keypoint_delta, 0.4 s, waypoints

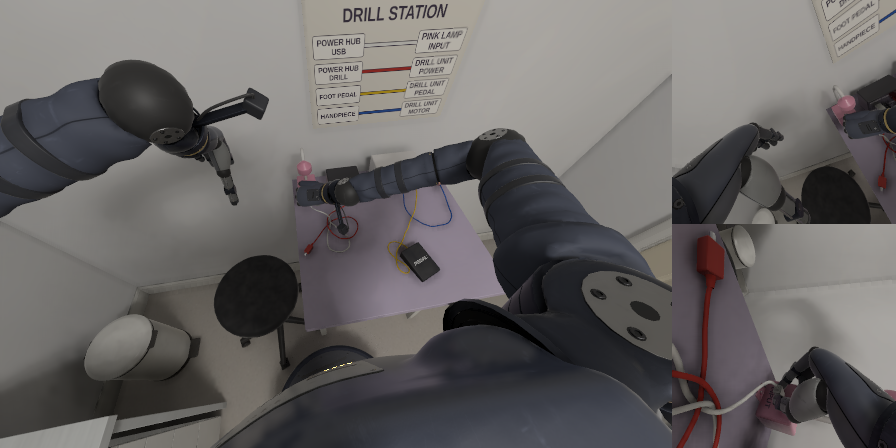R -92 569 512, -12 71 70, -99 -3 -14, 1, tips 15 36 124, 16 58 125, 7 45 63, -10 43 56, -22 42 51. L -210 309 331, 0 100 0, 36 0 -93, 96, tips 15 12 123, 21 -106 124, 4 -106 125, -13 -107 122, -28 -104 102. Camera 614, 0 82 58, 100 0 0

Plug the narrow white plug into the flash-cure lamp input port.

R500500499495500499504500500t501506498i501495498m500500502r500500501l501499501 L500500500500500499500500499
